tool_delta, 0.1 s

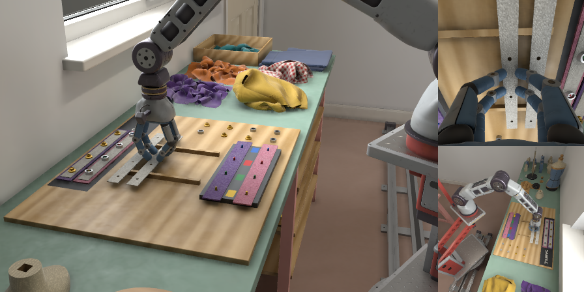R -152 543 1174, 0 100 0, -96 0 28, 12, tips 18 -14 145, 18 14 146, -18 15 146, -18 -17 146. Base. Camera 581, 0 41 91, 100 0 0

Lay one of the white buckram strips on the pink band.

R500499492500500500488t500505498i500489496m500489496r500511496 B500500500
